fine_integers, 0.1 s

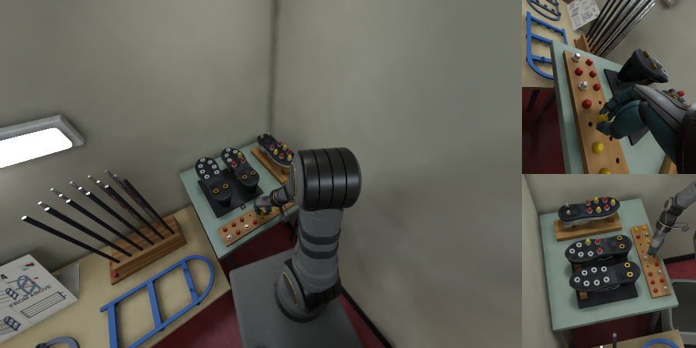R 355 13 840, 0 0 -100, 62 79 0, 10, tips 13 26 104, 20 49 105, 5 49 105. Base. Camera 14 134 1490, 63 -21 -75, -32 -95 0
35489,1264,83981,10202,29666,-26,1004,1256,2641,10412,1996,4896,10545,480,4914,10491,0,0,0

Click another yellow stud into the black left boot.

36984,1682,89506,10747,29512,-33,0,1372,3835,10042,1845,4140,10270,499,4418,10270,-3,3,0
